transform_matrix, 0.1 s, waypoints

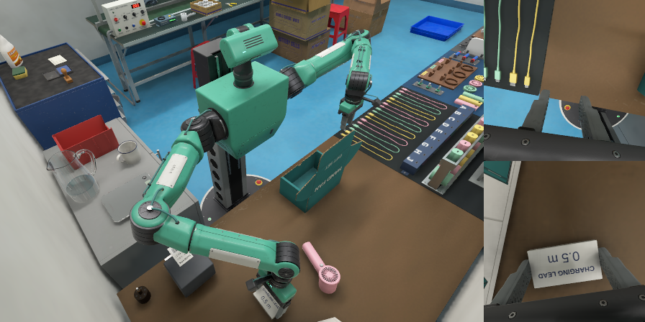R 605 -413 17, -2 -28 -96, -100 8 0, 88. L 352 319 140, 0 0 -100, 2 -100 0, 40. Base. Camera 801 -633 931, -54 43 -72, 66 75 -5
right matrix: -0.078 -0.997 -0.018 0.605 -0.958 0.080 -0.276 -0.413 0.277 -0.005 -0.961 0.017; gripper: 0.088
left matrix: 1.000 0.018 0.003 0.352 0.018 -1.000 0.004 0.319 0.003 -0.004 -1.000 0.140; gripper: 0.040
base: 0.000 0.000 0.000

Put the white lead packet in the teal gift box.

right matrix: -0.086 -0.996 -0.019 0.605 -0.957 0.088 -0.278 -0.412 0.278 -0.006 -0.960 0.069; gripper: 0.083
left matrix: 1.000 0.029 0.009 0.352 0.029 -1.000 0.001 0.319 0.009 -0.001 -1.000 0.140
